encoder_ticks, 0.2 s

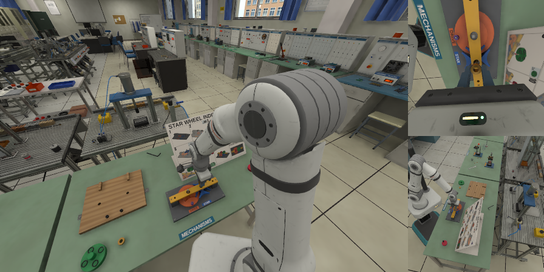R joints -36 15 131 0 34 93, 364 223 113, 0 0 -100, 84 55 0, 25. Torso joints 474. Base. Camera 7 161 715, 75 10 -65, 13 -99 0
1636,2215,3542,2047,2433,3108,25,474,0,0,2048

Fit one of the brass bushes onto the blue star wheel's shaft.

1637,2228,3541,2047,2421,3107,0,474,0,0,2048
